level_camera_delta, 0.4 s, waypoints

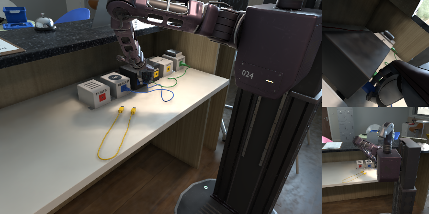R -64 459 1013, -3 99 11, 51 -8 85, 10, tips 12 26 105, 18 52 106, 3 44 107, -11 41 103, -23 42 92. Base. Camera 1257, 2 51 86, 100 -4 0

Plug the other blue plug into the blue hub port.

R485499506501499502490t504525491i500488496m501490495r500498499l500500500 B500500500
